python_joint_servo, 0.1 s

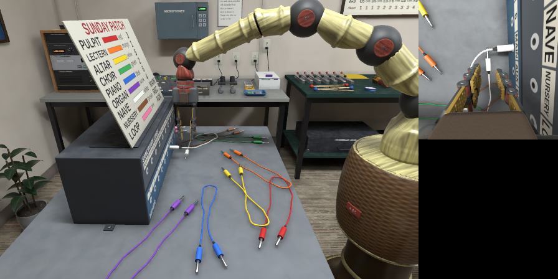R joints 33 46 14 54 11 68 -106, 699 -373 79, 6 17 -98, 93 -36 -1, 32. Torso joints 182. Base. Camera 895 553 494, -27 -87 -42, -95 30 -1
arm.servo_j([0.572, 0.801, 0.238, 0.950, 0.187, 1.194, -1.845])
arm.gripper.move(0.032)
torso.move(0.182)
base.move(0.000, 0.000, 0.000)

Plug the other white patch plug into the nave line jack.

arm.servo_j([0.572, 0.819, 0.245, 0.945, 0.188, 1.177, -1.857])
